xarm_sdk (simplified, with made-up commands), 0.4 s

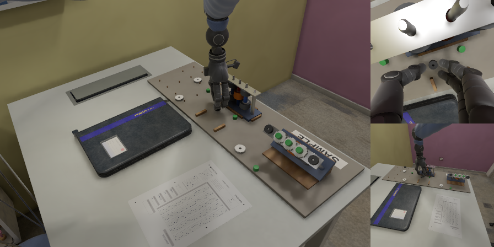R 647 -670 55, -2 -1 -100, -88 -48 3, 27, tips 0 -25 176, 15 24 178, -15 25 178. Base. Camera -230 -836 705, 72 25 -65, 27 -96 -7
arm.set_servo_cartesian([646.8, -670.0, 55.3, 178.4, -0.1, -61.5])
arm.set_gripper_position(153)
arm.move_thumb(0.0, -25.5, 176.4)
arm.move_index(15.2, 24.4, 178.2)
arm.move_middle(-15.2, 24.5, 178.3)
base.move(0.0, 0.0, 0.0)

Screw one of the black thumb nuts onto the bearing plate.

arm.set_servo_cartesian([646.6, -669.8, 37.2, 178.5, -0.1, -61.5])
arm.move_thumb(0.0, -25.8, 176.5)
arm.move_index(15.2, 24.2, 178.3)
arm.move_middle(-15.2, 24.3, 178.4)
